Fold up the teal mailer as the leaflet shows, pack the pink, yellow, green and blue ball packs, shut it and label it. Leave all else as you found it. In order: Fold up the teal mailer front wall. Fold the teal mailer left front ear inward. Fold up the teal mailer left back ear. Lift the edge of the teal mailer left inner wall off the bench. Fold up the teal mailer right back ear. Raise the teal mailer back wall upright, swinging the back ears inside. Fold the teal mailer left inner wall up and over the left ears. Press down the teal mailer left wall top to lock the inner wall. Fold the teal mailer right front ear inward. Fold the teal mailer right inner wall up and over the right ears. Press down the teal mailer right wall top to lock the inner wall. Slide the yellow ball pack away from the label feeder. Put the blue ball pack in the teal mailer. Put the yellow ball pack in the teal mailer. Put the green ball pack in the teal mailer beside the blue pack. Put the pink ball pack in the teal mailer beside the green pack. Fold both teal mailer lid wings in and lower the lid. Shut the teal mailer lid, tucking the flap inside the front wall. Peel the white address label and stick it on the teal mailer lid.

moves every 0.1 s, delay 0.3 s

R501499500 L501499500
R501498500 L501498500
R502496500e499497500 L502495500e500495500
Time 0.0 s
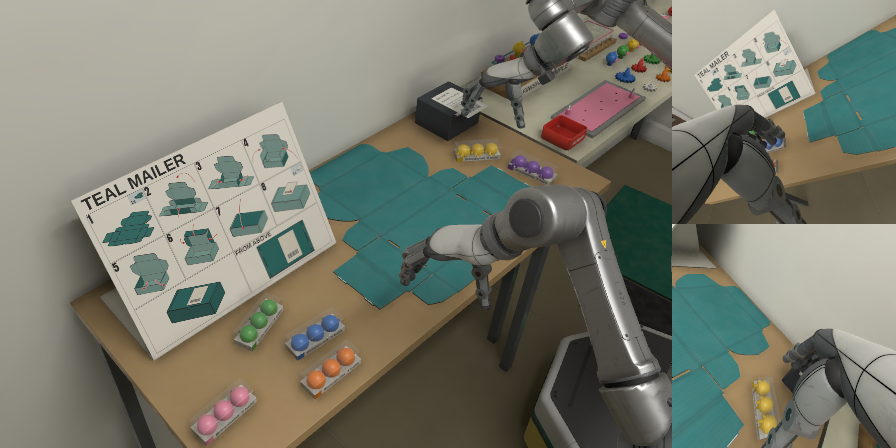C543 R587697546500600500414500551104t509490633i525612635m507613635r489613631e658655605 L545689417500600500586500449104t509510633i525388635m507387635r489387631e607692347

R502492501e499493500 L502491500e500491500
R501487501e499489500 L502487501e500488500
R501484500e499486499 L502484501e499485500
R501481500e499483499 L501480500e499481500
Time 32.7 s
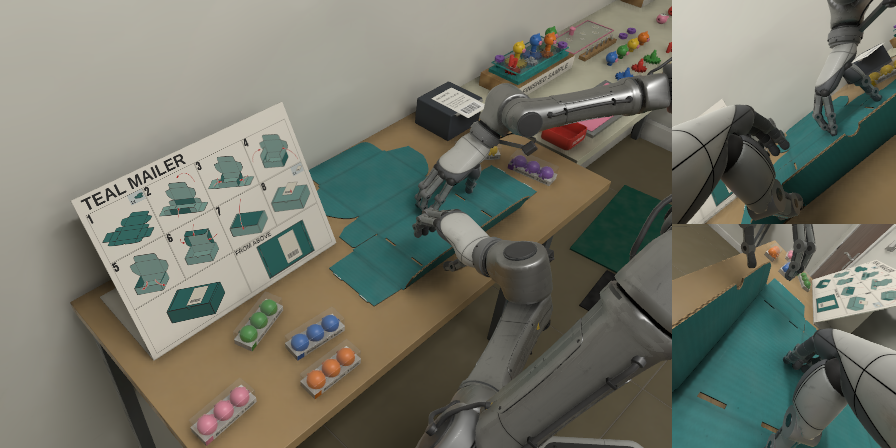C543 R562726510491599508417497444104t508487632i524611635m505611634r489613631e671660517 L548712460474587542545549425060t512487634i525411636m506411635r489409631e539682341

R505516499
hold
L500500501
hold
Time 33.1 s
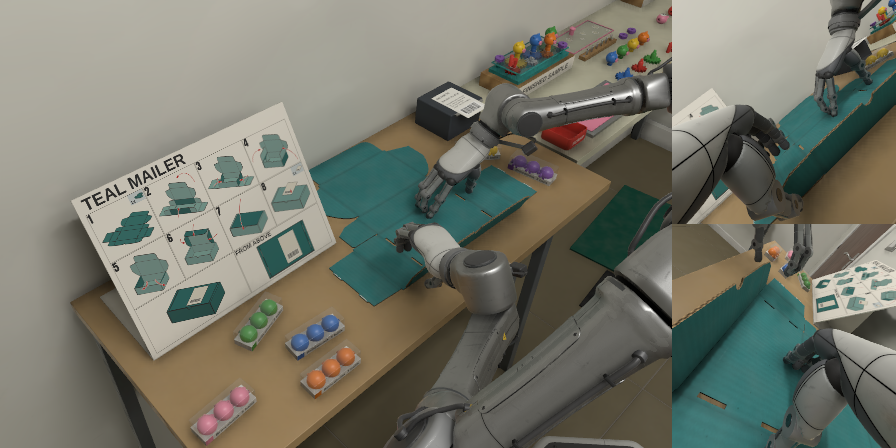C543 R562726510491599508417497444104t508487632i524611635m505611634r489613631e671660517 L540714452483591537538541417061t512488634i525411636m506411635r489409631e527668332

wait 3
L495508505
L491514510
L491510511500501500500
L493503511
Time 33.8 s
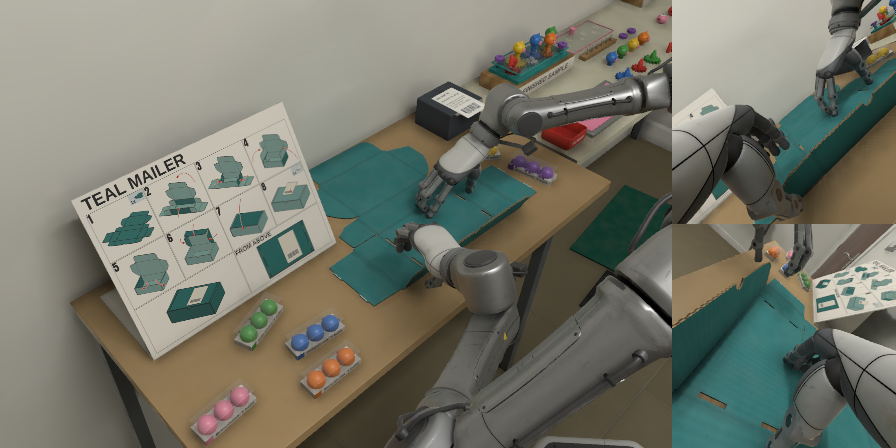C543 R562726510491599508417497444104t508487632i523611635m505611634r489613631e671660517 L540714453482591537539541417061t512488634i525411636m506411635r489409631e527668332

L488496517
L484491525e488495522
L488491528e489497527
L496493530e494501529
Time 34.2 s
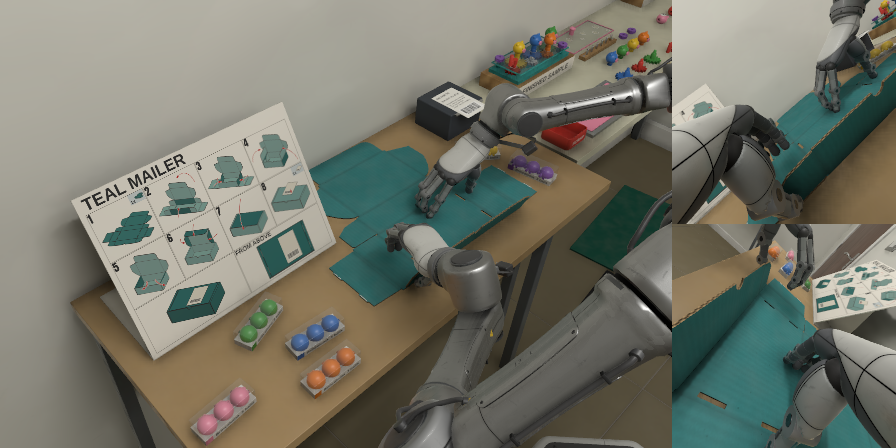C543 R562726510491599508417497444104t508487632i523611635m505611634r489613631e671660517 L535717459483591537538541417062t512488634i525411636m506411635r489409631e526670337

L505494529e499505529
L512496527t500497501e502507528
L516500523e506510526
L518503520e509511522
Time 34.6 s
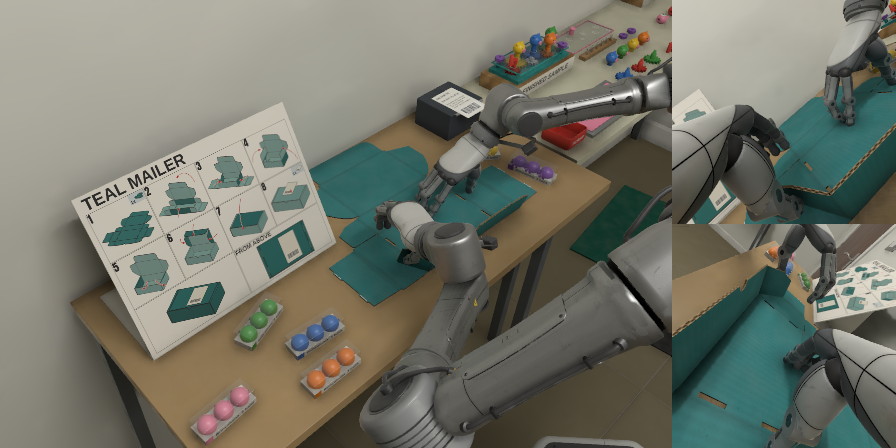C543 R562726510491599508417497444104t508487632i523611635m505611634r489613631e671660517 L532714470483591537538541417063t512490634i525411636m506411635r489409631e523669346

L521506515e512513518
L524508511e513514515
L527509504t500499499e514514509
L525508498e514512503
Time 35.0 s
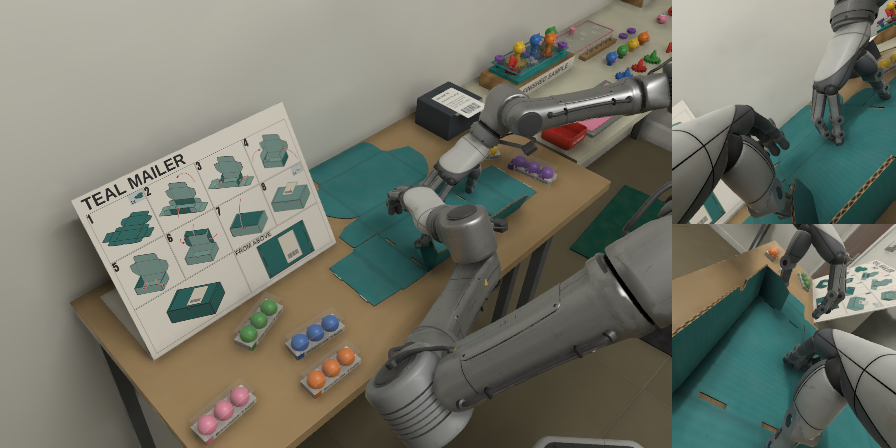C543 R562726510491599508417497444104t508487632i523611635m505611634r489613631e671660517 L539714480483591537538541417061t512487635i525411636m506411635r489409631e526673357

L516504497t500500499e509508500
Lt500501500e503503500
L500501500t500502500
L497499501
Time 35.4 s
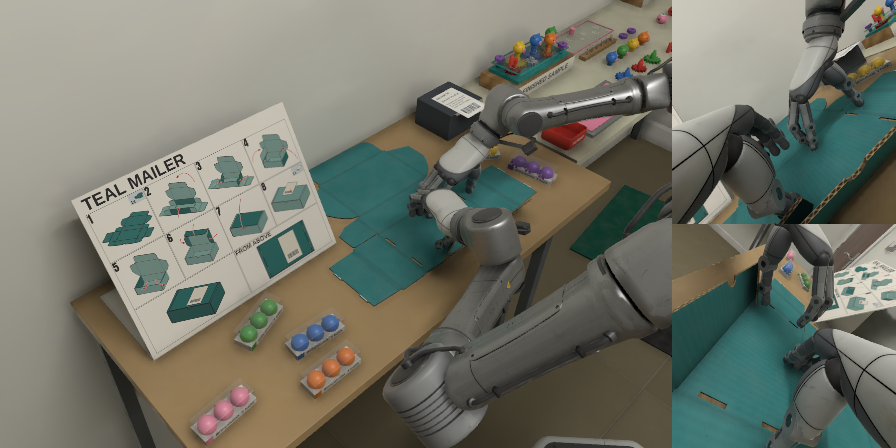C543 R562726510491599508417497444104t508487632i523611635m505611634r489613631e671660517 L550718481483591537538541417059t513486634i525411636m506411635r489409631e531678361

L487489506t500502500
L478479510499500500500
L480479508494502496500e474474511
L487483503489505493500e468466514
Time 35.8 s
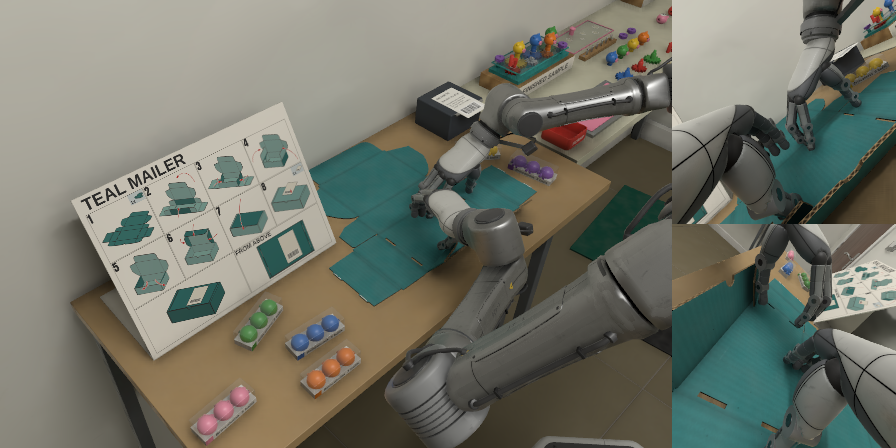C543 R562726510491599508417497444104t508487632i523611635m505611634r489613631e671660517 L549717481483591537538541417060t512487634i525411636m506411635r489409631e532679361

L491485501486507492500
L492486500485507491500
L493486500486506491500
L493487500486507491500
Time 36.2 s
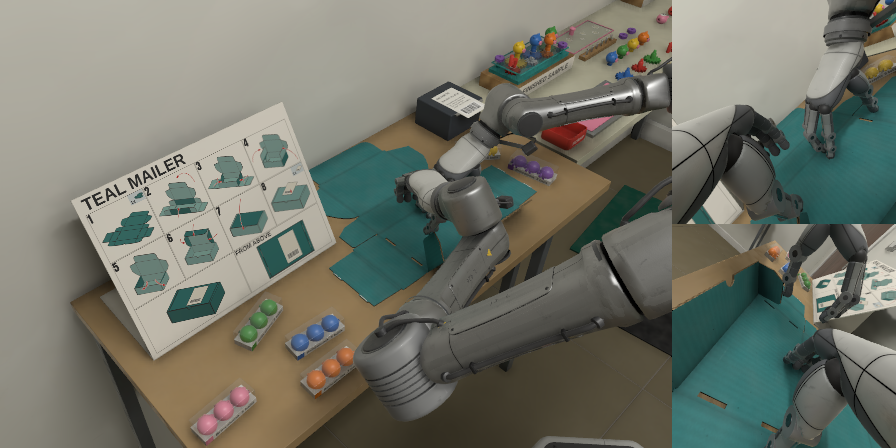C543 R562726510491599508417497444104t508487632i523611635m505611634r489613631e671660517 L542708483492597525535526410061t512488634i525411636m506410635r489409631e518664367

L490490501488510493500
L487494502491512495500
L484497503494514496500
L481498503496516496500
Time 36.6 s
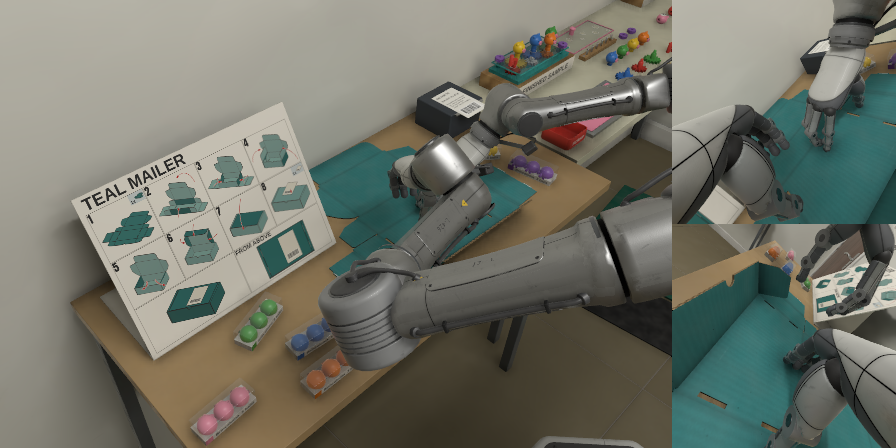C543 R562726510491599508417497444104t508487632i523611635m505611634r489613631e671660517 L539703482505600507527505404061t512488634i525411636m506410635r489409631e511652372

L481499503497517497500
L480499504498517497500e491466511
L480499503497517497500e494469517
L480499503497517497500e497474517
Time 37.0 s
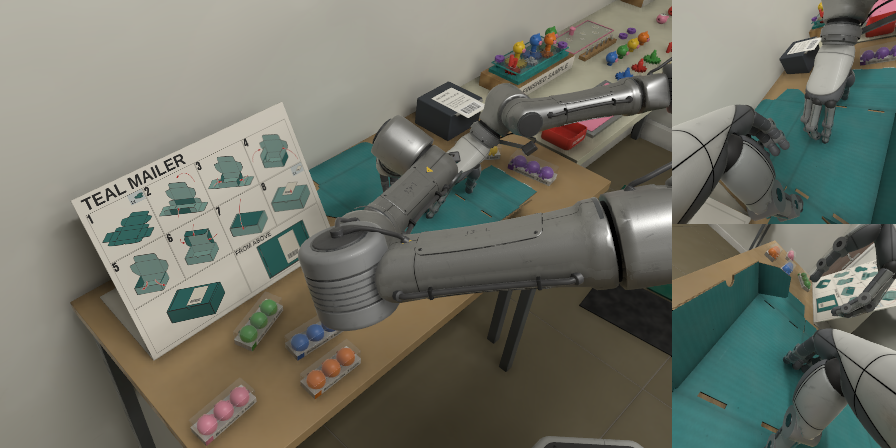C543 R562726510491599508417497444104t508487632i523611635m505611634r489613631e671660517 L532702483511599496505496400061t512488634i525411636m506410635r489409631e504638375

L483500502499515498500e499484514
L484500502502512498500e500494507
L486503501508506499500e500505493
L488505500514499500500e499513480
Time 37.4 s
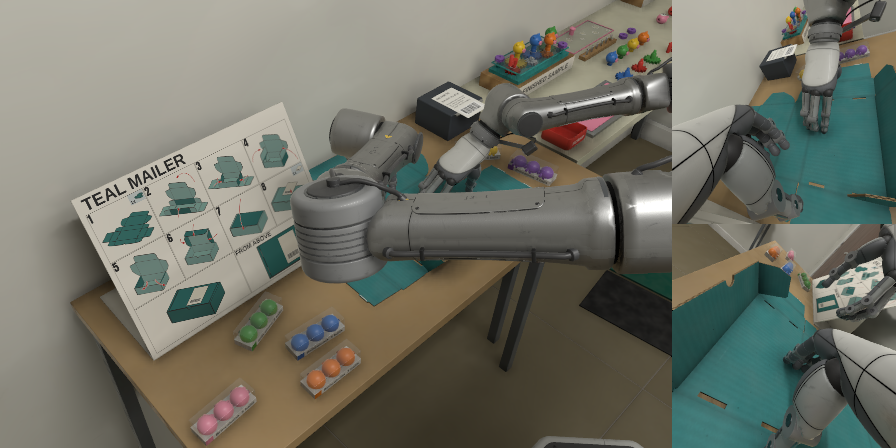C543 R562726510491599508417497444104t508487632i523611635m505611634r489613631e671660517 L524702484513599490479493403061t512488634i525411636m506410635r489409631e502625381

L489507499517496500500e500517474
L489508499518496500500
L489508499518497499500
L490509499517497499500
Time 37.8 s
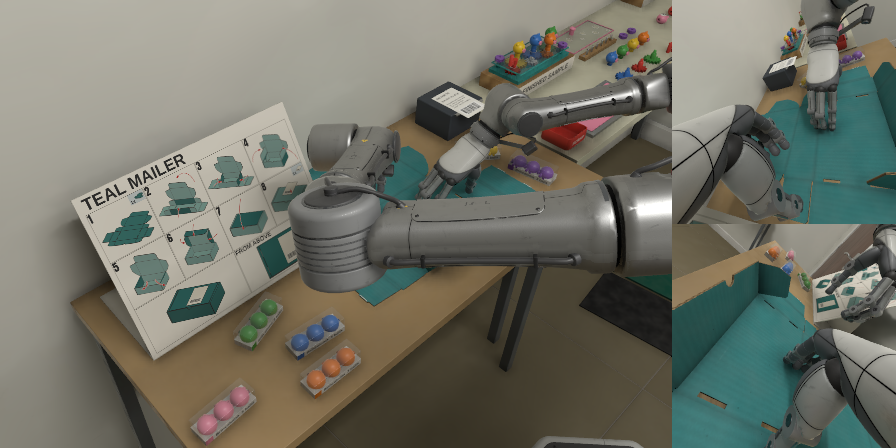C543 R562726510491599508417497444104t508487632i523611635m505611634r489613631e671660517 L518703484514599504473508404061t512488634i525411636m506410635r489409631e501625378

L490508499518496500500
L490509498518496500500
L490509499517496500500
L491511500516496500500
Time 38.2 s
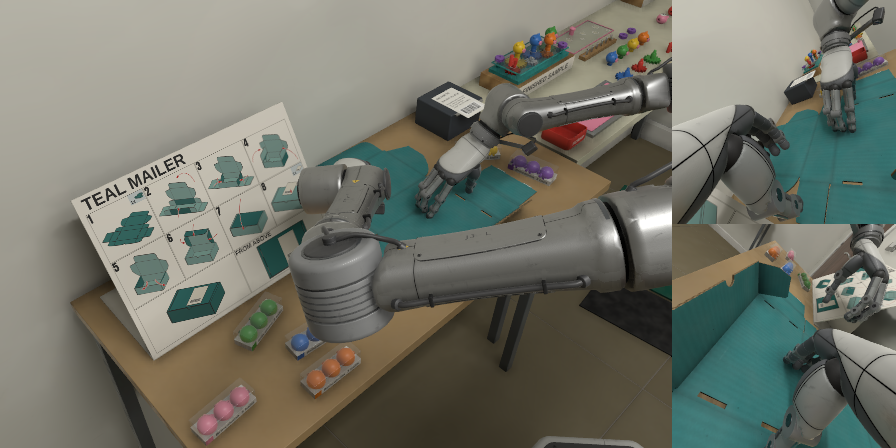C543 R562726510491599508417497444104t508487632i523611635m505611634r489613631e671660517 L512706485514594531478533408061t512488634i525411636m506410635r489409631e502633367

L494522499512497500500
L497531499507499500500
L500522501503500500500
hold
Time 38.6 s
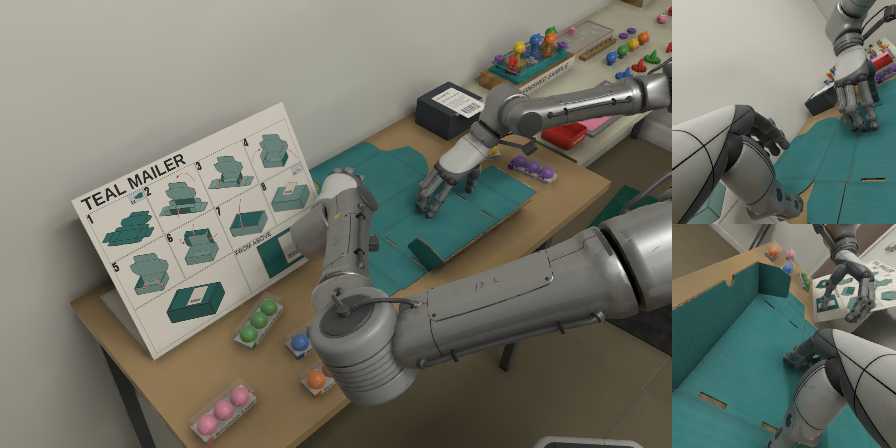C543 R562726510491599508417497444104t508487632i523611635m505611634r489613631e671660517 L508712485511582556484557419061t512488634i525411636m506410635r489409631e513656357

hold
hold
hold
hold
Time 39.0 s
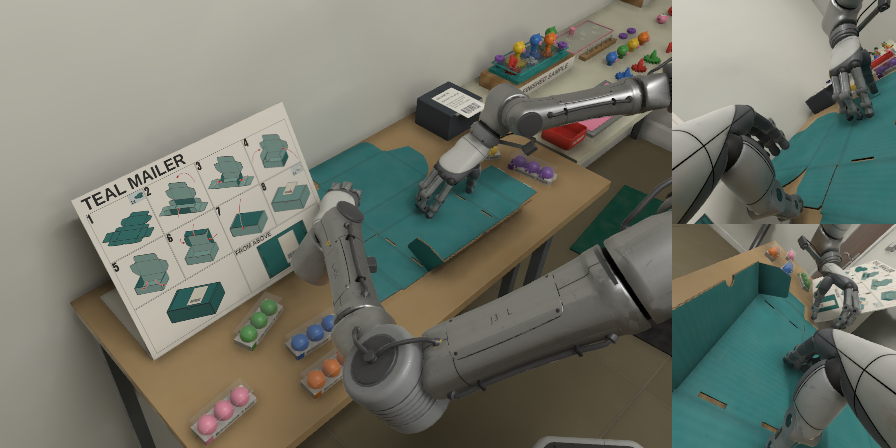C543 R562726510491599508417497444104t508487632i523611635m505611634r489613631e671660517 L507718485511581558484559421061t512488634i525411636m506410635r489409631e519665358

Le505507500
Le513517500
Le519522501
Le521523503
Le517518503
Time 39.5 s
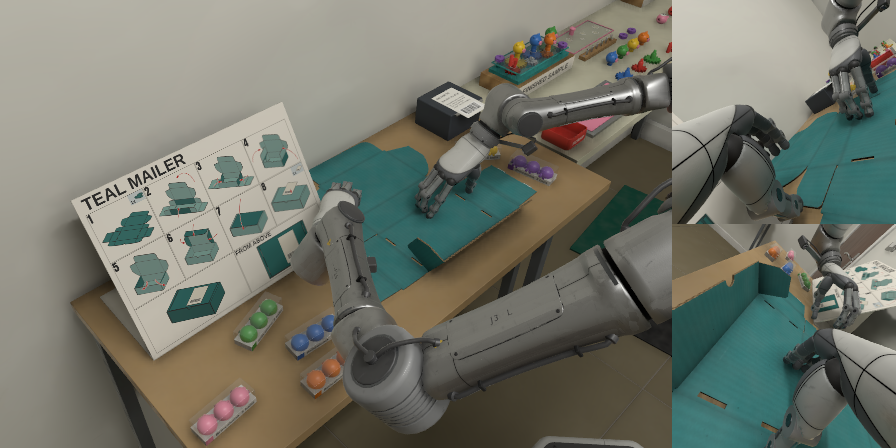C543 R562726510491599508417497444104t508487632i523611635m505611634r489613631e671660517 L507718485511581558483559421061t512488634i525411636m506410635r489409631e521668357

hold
hold
hold
L500505501
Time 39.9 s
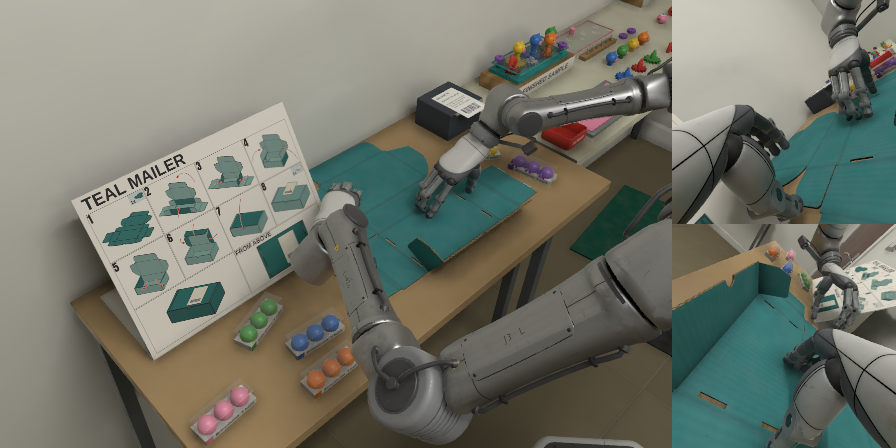C543 R562726510491599508417497444104t508487632i523611635m505611634r489613631e671660517 L507718485511581558483559421061t512488634i525411636m506410635r489409631e527674358

L500510501
L500508501
L501504502
L503502503
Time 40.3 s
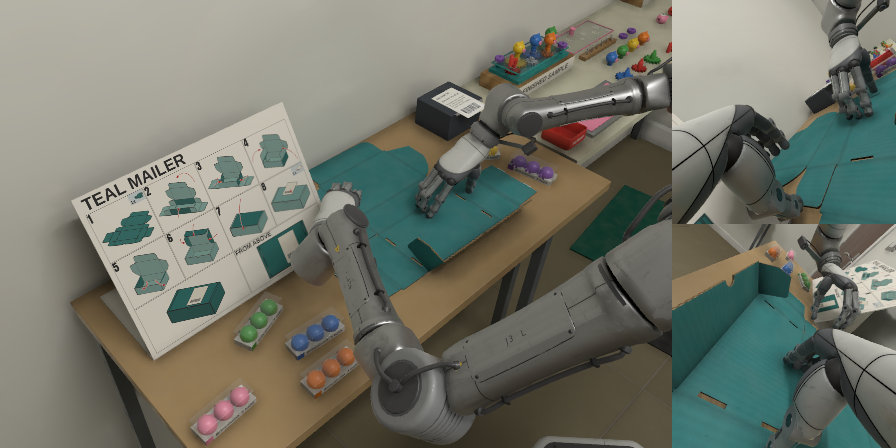C543 R562726510491599508417497444104t508487632i523611635m505611634r489613631e671660517 L507719486511581558484559421061t512488634i525411636m506410635r489409631e528676359

L505502505
L506501506
L506501505
L505502504
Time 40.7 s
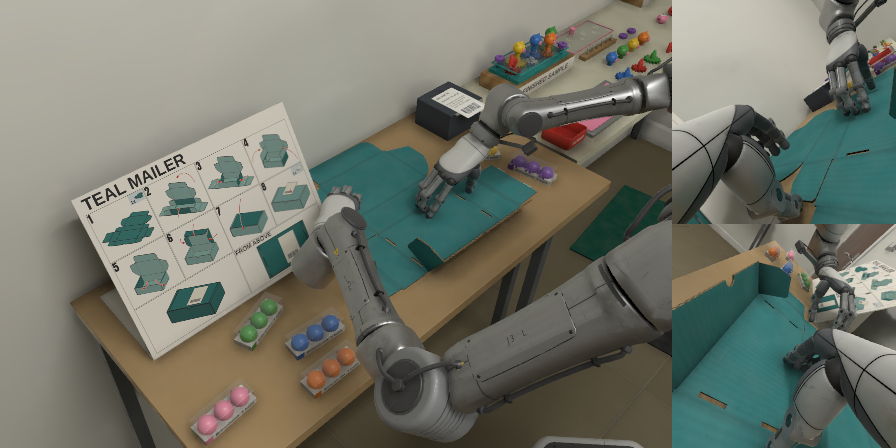C543 R562726510491599508417497444104t508487632i523611635m505611634r489613631e671660517 L508720486511581558484559421061t512487634i525411636m506410635r489409631e529676360

Lt500499501
L504500502
L504497502t500498501
L504494502t501497500
